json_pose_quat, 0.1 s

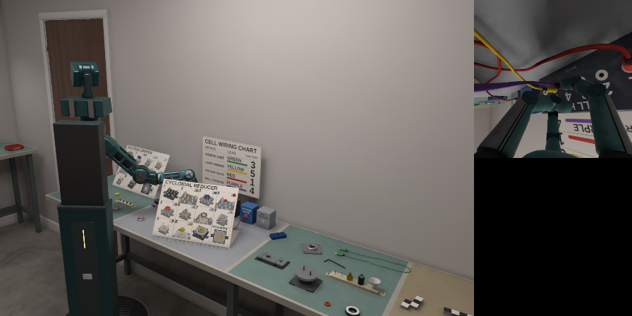R 152 -633 918, 21 -70 -68, 84 -22 49, 30, tips 0 22 125, 20 12 153, -21 12 153. Base. Camera -1874 -693 1805, 96 -3 -28, -2 -100 3
{"arm": {"position": [0.152, -0.633, 0.918], "rotation": [0.385, 0.775, 0.490, -0.107], "gripper": 0.030, "thumb": [0.000, 0.022, 0.125], "index": [0.020, 0.012, 0.153], "middle": [-0.021, 0.012, 0.153]}, "base": [0.000, 0.000, 0.000]}

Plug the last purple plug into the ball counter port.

{"arm": {"position": [0.155, -0.628, 0.942], "rotation": [0.386, 0.775, 0.490, -0.106], "thumb": [0.000, 0.022, 0.124], "middle": [-0.021, 0.012, 0.152]}}
